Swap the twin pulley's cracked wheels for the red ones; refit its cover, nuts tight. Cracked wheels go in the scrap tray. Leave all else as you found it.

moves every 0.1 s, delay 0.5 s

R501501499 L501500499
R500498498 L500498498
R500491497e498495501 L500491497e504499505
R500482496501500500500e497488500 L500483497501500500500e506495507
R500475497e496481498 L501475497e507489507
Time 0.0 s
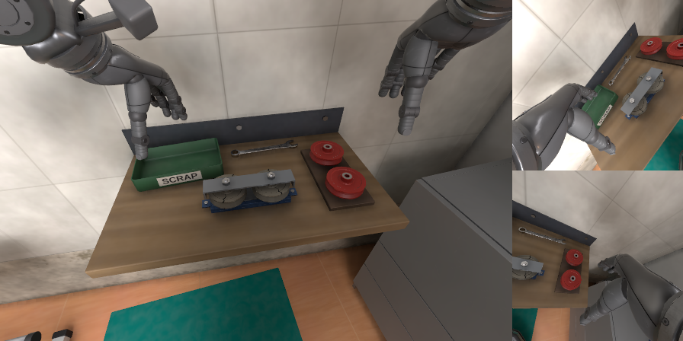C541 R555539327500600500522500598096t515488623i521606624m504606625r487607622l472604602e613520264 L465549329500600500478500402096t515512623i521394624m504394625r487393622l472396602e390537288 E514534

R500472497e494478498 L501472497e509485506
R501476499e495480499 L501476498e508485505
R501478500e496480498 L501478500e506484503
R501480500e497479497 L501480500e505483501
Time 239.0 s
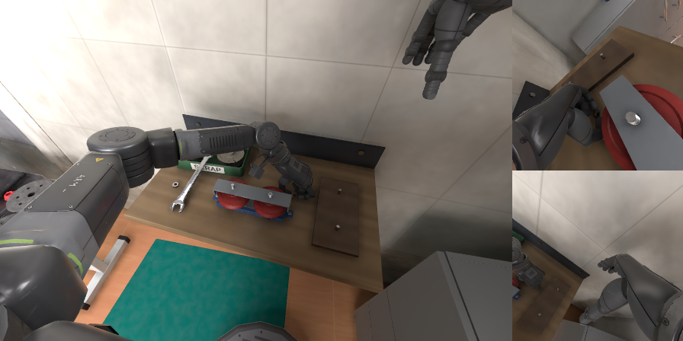C547 R567539336500600500523500597096t515488623i521606624m504606625r487607622l472604602e613524271 L530636348500600501405500532007t518469606i518437607m506457574r490460566l478461560e437574326 E514546

Lm500500497r500500497
Lt500495498i501506498m500500497r500500497l501500498
Lm500500497l501499498
Lm500500497r500500497l500500498
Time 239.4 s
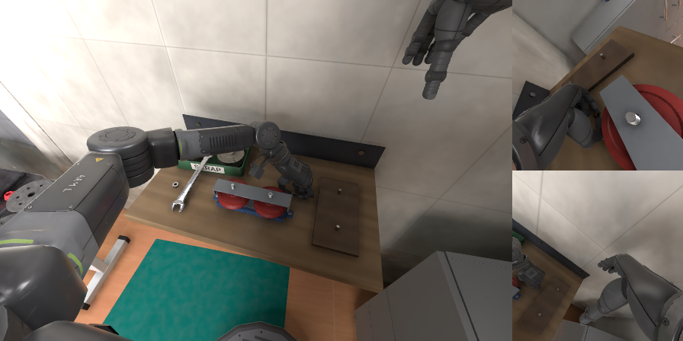C547 R567539336500600500523500597096t515488623i521606624m504606625r487607622l472604602e613524271 L530636348500600501405500532007t518469606i518439607m506457574r490460566l478461559e437574326 E514546

Lt500495498m500500497r500500497l500500498
L498500500
L498494500i501507498m500500497r500499497l500499498
L499484500
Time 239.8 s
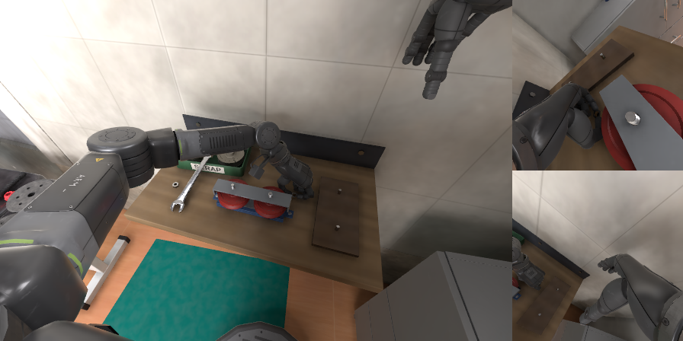C547 R567539336500600500523500597096t515488623i521606624m504606625r487607622l472604602e613524271 L530636348500600501405500532005t518468606i518440607m506457570r490460562l479461556e437574326 E514546

L499470499
L499460499m500499498r500499499l500499499e507475505
L498452499e509470506
L498449499499497500500e508469505
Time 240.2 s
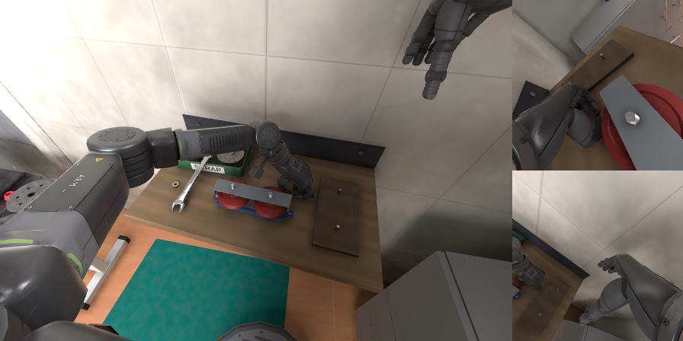C547 R567539336500600500523500597096t515488623i521606624m504606625r487607622l472604602e613524271 L530636348500600500405500532005t518468606i518439607m506457567r490460559l479460554e437574326 E514546

L496459498499487500500i501506496m500499499r500499499l500499499e501472503
L494473496500476500500e491473500
L491487495500467500500e489474499
L490495494500463499500e491473498
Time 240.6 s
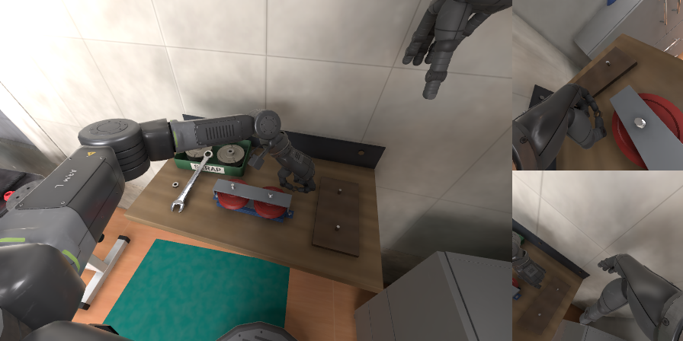C547 R567539336500600500523500597096t515488623i521606624m504606625r487607622l472604602e613524271 L530626348500600501405500532005t518468606i518440608m506457564r490459557l478459552e435569326 E514546

L490500494500461499500e498476499
L491501494500462499500e502490500
L491502494499460500500e510507503
L491500495500457500500e517510505
